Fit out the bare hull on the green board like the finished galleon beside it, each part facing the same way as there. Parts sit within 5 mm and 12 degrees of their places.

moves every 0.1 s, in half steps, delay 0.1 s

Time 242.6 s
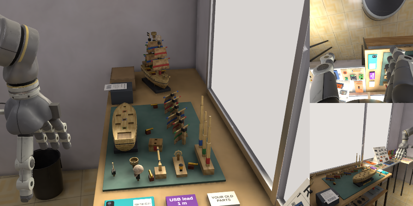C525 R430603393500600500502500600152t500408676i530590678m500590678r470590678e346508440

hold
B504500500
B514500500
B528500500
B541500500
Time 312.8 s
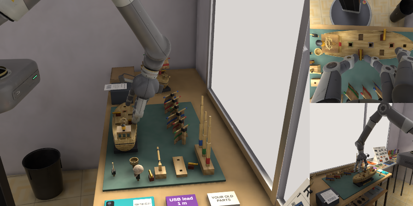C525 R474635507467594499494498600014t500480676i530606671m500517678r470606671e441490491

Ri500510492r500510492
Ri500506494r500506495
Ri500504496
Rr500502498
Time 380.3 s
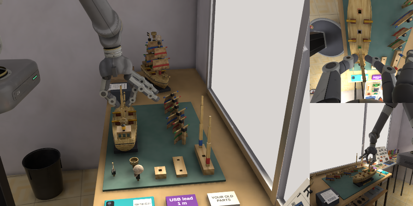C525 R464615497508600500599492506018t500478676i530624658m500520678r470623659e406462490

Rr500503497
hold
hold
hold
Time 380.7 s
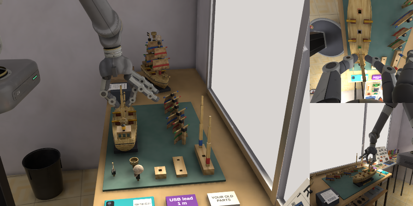C525 R464615497508600500599492506019t500478676i530625657m500520678r470622659e406462490

hold
hold
R500482500
R500464500
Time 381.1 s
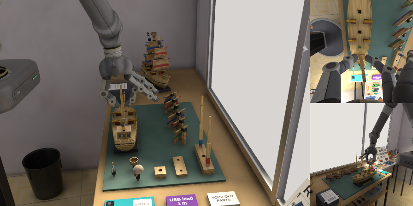C525 R464614497508600500599492506019t500478676i530625657m500520678r470622659e406462490

R497446499
R499434498
R500428500
R502428499t500496500m500504500
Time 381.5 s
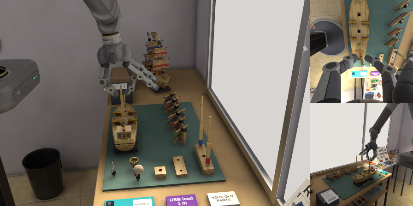C525 R464602497509600500599491506019t500478676i530625657m500520678r470622659e397458485

R506436500t500494500m500506500
R513448500t500495500
R529468503500498500500
R547492502500496500500
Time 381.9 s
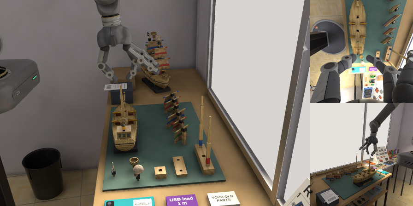C525 R466588497509600501599491506029t500473676i530625657m500525678r470622659e389454477

R566518502501488502500
R582540503501478502500
R585554502500474500500
R583560501499474498500
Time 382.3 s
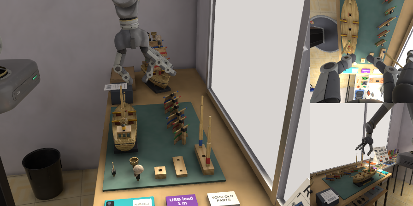C525 R484595498507600501598493521030t500472676i530625657m500526678r470622659e405461486

R579564502499472498500
R577568503502470499500
R577572501502470499500
R575572501501472497500e579564506
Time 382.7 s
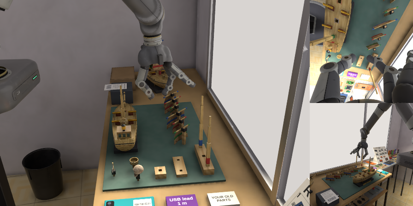C525 R501610499506600503591494541030t500472676i530625657m500526678r470622659e425473490

R571574503501470497500e575566503
R567576504501470497500
R561576500501470497500
R553572500501470497500
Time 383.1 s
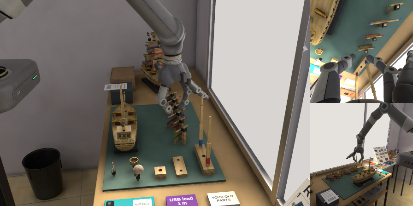C525 R514624499505600504581494558030t500472676i530625657m500526678r470622659e437485490

R537554502501478497500
R518536502499486498500
R506516500499492498500
R500504500
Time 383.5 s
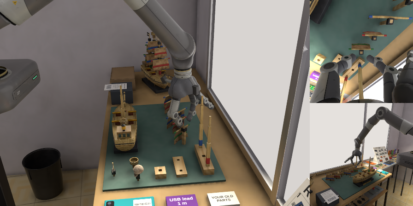C525 R520635500504600504571494570030t500472676i530625657m500526678r470622659e447497489

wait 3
R500500500
hold
hold
R500512500
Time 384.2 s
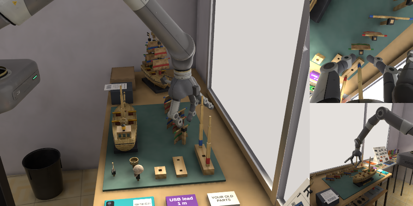C525 R521635499505600505571493570030t500472676i530625657m500526678r470622659e447497488

R501524502500498500500
R503532501
R503534501
R500528500
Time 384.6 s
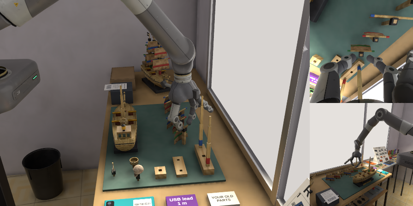C525 R521640500505600505570493571030t500472676i530625657m500526678r470622659e449500489

R500518500
R500508500
R499504498
hold
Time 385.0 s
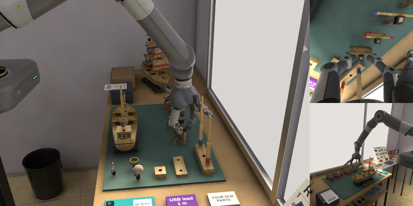C525 R521644500505600505570493571030t500472676i530625657m500526678r470622659e451503489

Rt500505499m500496500r500503498
Rt500506500m500495500
hold
Rt500505500m500495500
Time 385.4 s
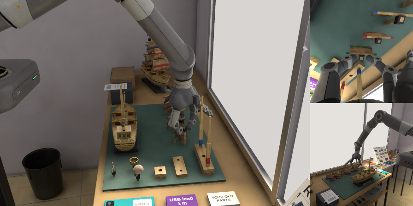C525 R521644500505600505570493571025t500475676i530625657m500523678r470623658e451503489

Rt500505500m500495500
Rt500505500m500495500
Rt500505500m500495500
Rt500500499m500499500
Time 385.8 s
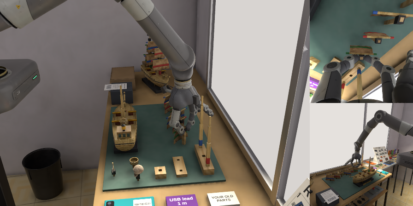C525 R521644500505600505570493571014t500481676i530625657m500518678r470625657e451503489

Rt500507497i500497502m500490496r500497502
Rt500514494i500493506m500479491r500493506
Rt500520491i500493506m500472486r500493506
Rt500519492i500492506r500492506
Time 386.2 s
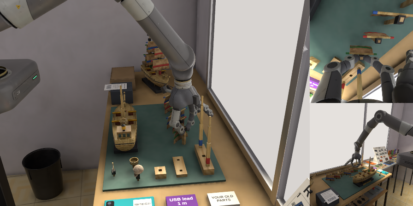C525 R521644500505600505570493571011t500482676i530622659m500516678r470622659e451503489

Ri500492506r500492506
Ri500492506r500492506
Ri500492505r500492505
R500496500i500492505r500492505
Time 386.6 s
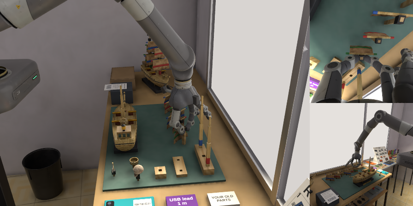C525 R521644500505600505570493571010t500482675i530612666m500515677r470612666e451503489

R500486500i500492505r500492505
R500474500i500492505r500492505
R498462501500502500500t500516493i500492504m500476489r500492504
R494454502500506500500t500510496i500493503m500484493r500493503
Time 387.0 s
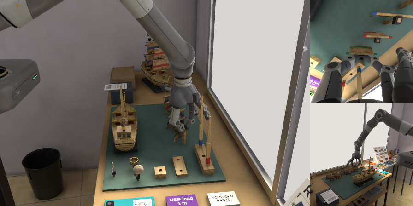C525 R521642500505600505570493571010t500483675i530603672m500515677r470603672e450501488

R478448504500516500500t500508497i500495502m500488495r500495502
R460440506501524502500i500496502r500496502
R444434509501528502500t500509497m500486495r500498501
R434432511500530500500t500511496i500499501m500483493
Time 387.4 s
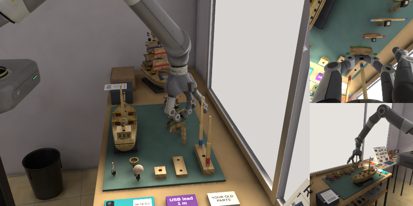C525 R516630501505600505578493562011t500482675i530596676m500516678r470596676e443491489

R428434513500530500500t500513495m500480491e426434520
R424436512501530502500t500515494m500477490e423438516
R423438510501528502500t500516493m500474488e423442510
R422440508501528502500t500518492m500472486
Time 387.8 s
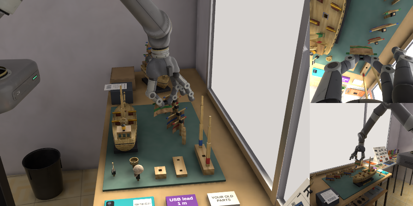C525 R499614503507600504591492541010t500483675i530595677m500516677r470594676e422473493

R420442509499526503500
R419442510499526503500
R416444508501526502500m500472487
R417448504501524502500
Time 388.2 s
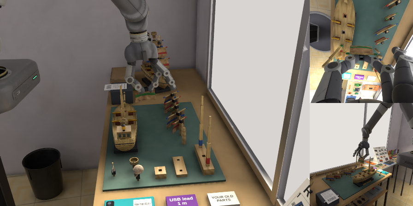C525 R481601505508600503597492521010t500483675i530595677m500516677r470594676e404461490

R425458499499516503500
R437470497499508503500
R458488494499504503500
R475500490
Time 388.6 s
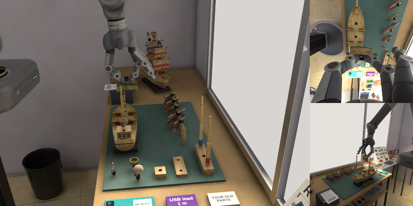C525 R467593505508600503599492511010t500483675i530595677m500516677r470594676e393456483

R491504493t500516494i500499500m500476489
Rt500510496m500484493r500499500
Rt500507497m500487495
Rt500508497
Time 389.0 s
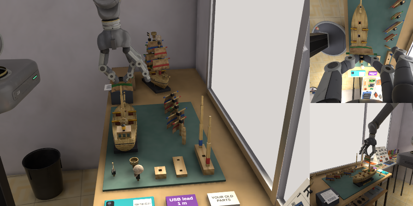C525 R464593503507600502599493510010t500483675i530594677m500516677r470594676e391455482

Rm500487495r500501500
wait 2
R500500489
R501500478
R501502472
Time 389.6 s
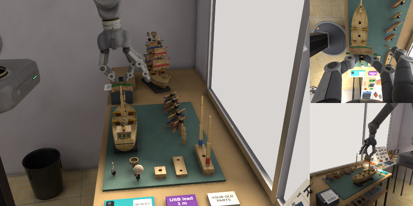C525 R464593503507600502599493510011t500482676i530594677m500516678r470595676e391455481

R498504471
R499508479
R501512485
R501518491
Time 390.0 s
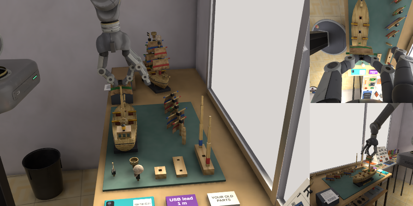C525 R464594497507600503599493510011t500482676i530594677m500516678r470595676e391455480

R501522497
R500530500
R498536501
R500528500
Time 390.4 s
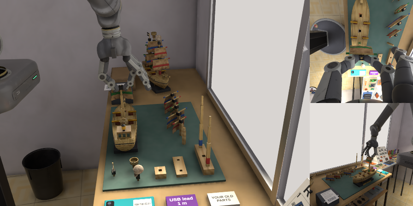C525 R464599496507600502599493510011t500482676i530594677m500516678r470595676e395456482

R500516500
R500510500
R498508501
R500506500
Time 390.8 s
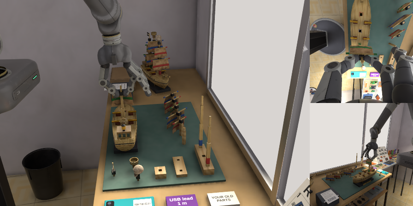C525 R464604496507600502599493510011t500482676i530594677m500516678r470595676e398458485

hold
hold
hold
R500516500
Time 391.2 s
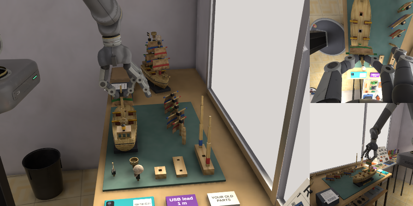C525 R464605496507600502599493510011t500482676i530594677m500516678r470595676e399458485

R500532500
R500544500
R500548500
R499540498t500509497i500501500m500486495
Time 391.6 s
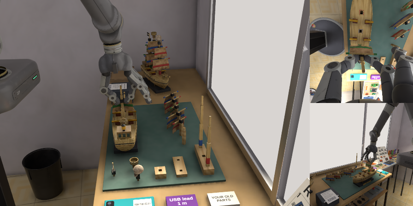C525 R464612496507600502599493510011t500482676i530594677m500516678r470595676e403460488

R499526498t500511496m500483493
R500512500t500512495m500481492
hold
hold
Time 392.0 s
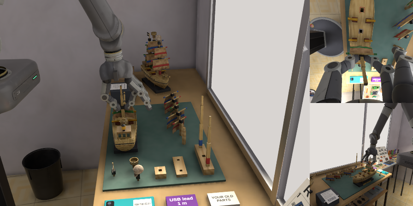C525 R464617496507600502599493510010t500482675i530595677m500516678r470595676e409463489

Rt500509497m500486495
Rt500503499m500495498
Rt500499500m500501500
Rt500498500m500502500
Rt500496500m500503500
Rt500496500m500504500
Rt500494500i500515492m500505500r500515492
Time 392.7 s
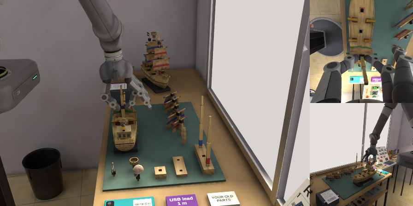C525 R464617496507600502599493510016t500480676i530595677m500519678r470595676e409463489

Ri500517491r500520489
Ri500517490m500502500r500523485
Ri500513491r500516489
Ri500509493r500511491
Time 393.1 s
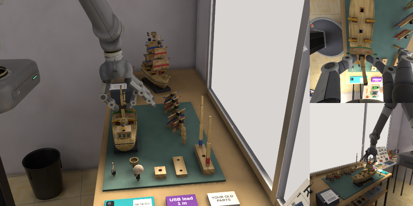C525 R464617496507600502599493510025t500475676i530611668m500523678r470613667e409463489

Ri500509493
Rr500503497
Rr500502498
Ri500505496
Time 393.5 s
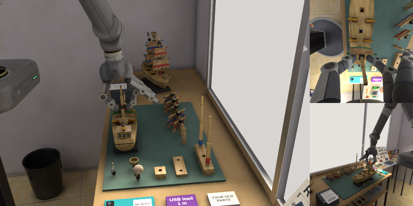C525 R464617496507600502599493510026t500474676i530620661m500523678r470623658e409463489

R500498500i500504496
R500482500
R500464500e467484497
R497446499
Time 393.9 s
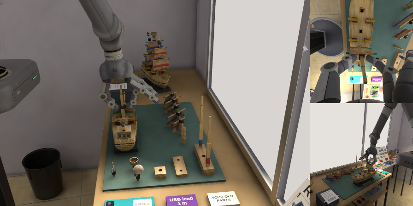C525 R464616496507600502599493510026t500474676i530624658m500523678r470624657e407463489

R498432501
R500426500
R502428499
R502438499
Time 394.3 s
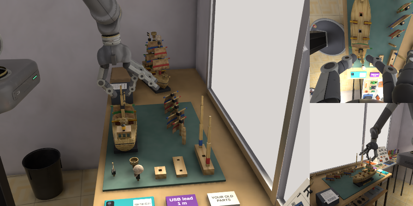C525 R464602496507600503599492510026t500474676i530625657m500523678r470624657e396457484

R504452505
R508472523
R517492543
R535514562498492501500
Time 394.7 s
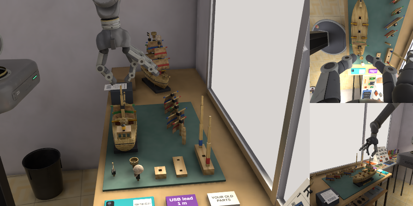C525 R465591499507600503599492510026t500474676i530625657m500523678r470624657e391455481

R549528574500486500500
R558538575500482500500
R561544570500480500500
R566548566502478499500
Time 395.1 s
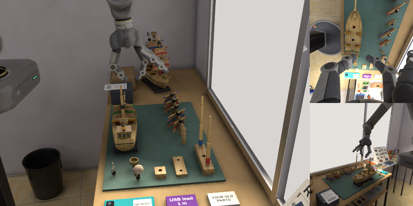C525 R474596513506600502598493519026t500474676i530625657m500523678r470624657e400460491

R569550563501476497500
R569552558501476497500e563558548
R571554558501476497500
R572556555501474497500
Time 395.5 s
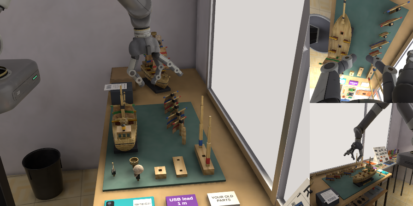C525 R488607527506600503593494536026t500474676i530625657m500523678r470624657e414472503

R571558551501474497500
R570560549501474497500
R570562548501472497500
R565564545503472497500
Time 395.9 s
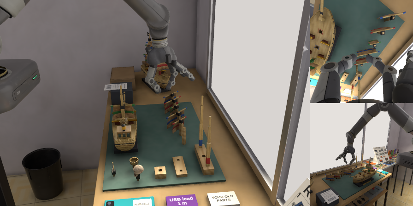C525 R504620539505600503584494553026t500474676i530625657m500523678r470624657e428488510

R554564538503474497500
R536552525501478497500
R520536514501484497500
R508518506
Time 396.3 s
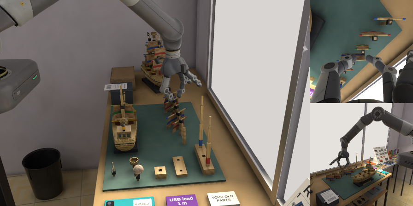C525 R515633548504600504573494568026t500474676i530625657m500523678r470624657e439505513

hold
hold
hold
hold
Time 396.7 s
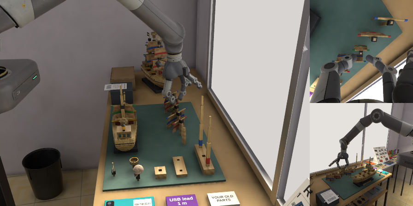C525 R516635549505600505570493571026t500474676i530625657m500523678r470624657e440507513

hold
hold
R500512500500498500500
R502524499
R504532499
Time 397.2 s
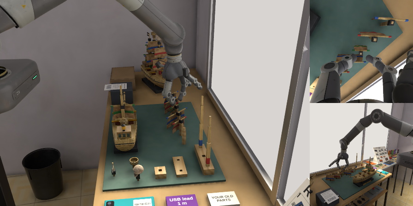C525 R516637549505600505570493571026t500474676i530625657m500523678r470624657e441507513

R501534497
R499528498
R500520500
hold
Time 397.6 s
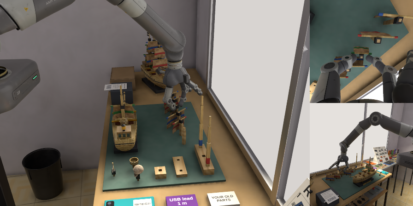C525 R516644548505600505570493571026t500474676i530625657m500523678r470624657e443512513

hold
Rt500504500m500496500
Rt500505500m500495500
hold
Rt500505500m500495500
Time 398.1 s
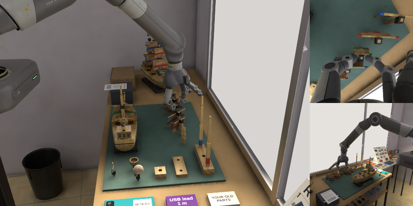C525 R516644548505600505570493571021t500476676i530625657m500521678r470624657e443512513

Rt500505500m500495500
Rt500505500m500495500
Rt500505500m500495500
Rt500503499m500495498
